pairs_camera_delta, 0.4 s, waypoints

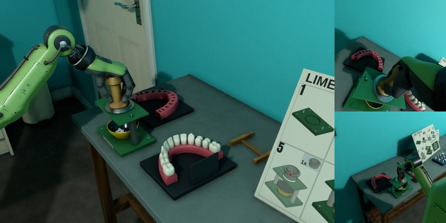R -137 -41 976, 14 84 52, 93 -29 22, 20, tips 15 28 124, 22 63 126, 4 62 124, -13 57 122. Base. Camera 589, -7 -86 -51

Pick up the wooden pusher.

position x=+1 y=+17 z=+9 rotation rx=-0.9 ry=-0.9 rz=+1.6 grip=-15 thumb thumb_x=+3 thumb_y=+28 thumb_z=-10 index index_x=-2 index_y=-16 index_z=-5 middle middle_x=+0 middle_y=-9 middle_z=-2 ring ring_x=+0 ring_y=+0 ring_z=+0 | base forward=+0 left=+0 turn_left=+0.0
